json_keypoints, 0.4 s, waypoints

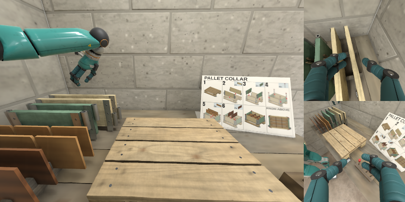R 499 -283 1092, 14 76 -64, 98 -18 0, 34, tips 0 -26 146, 12 25 147, -12 25 147. L 449 624 990, -15 62 -77, 97 25 1, 37, tips 0 27 145, 12 -27 147, -12 -27 147. Base. Head 31 21. Camera 187 49 1078, 80 49 -35, 52 -85 0
{"right": {"points": [482.5, -374.1, 1168.8, 472.5, -278.5, 1091.9, 525.8, -288.3, 1091.9], "thumb": [0.0, -26.1, 145.5], "index": [11.5, 25.1, 146.9], "middle": [-11.5, 25.1, 146.9]}, "left": {"points": [467.1, 549.6, 1082.8, 476.4, 631.0, 990.6, 421.0, 616.6, 990.1], "thumb": [0.0, 27.5, 145.3], "index": [11.5, -26.9, 146.8], "middle": [-11.5, -26.9, 146.8]}, "base": [0.0, 0.0, 0.000], "head": [0.549, 0.359]}

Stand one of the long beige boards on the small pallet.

{"right": {"points": [482.7, -374.1, 1168.0, 472.7, -278.6, 1091.3, 525.8, -288.3, 1091.2], "thumb": [0.0, -25.8, 145.6], "index": [11.5, 25.4, 147.1], "middle": [-11.5, 25.4, 147.1]}, "left": {"points": [480.5, 576.4, 1053.5, 468.1, 655.2, 959.4, 418.4, 626.9, 959.6], "thumb": [0.0, 28.0, 145.7], "index": [11.5, -26.5, 147.1], "middle": [-11.5, -26.5, 147.1]}}
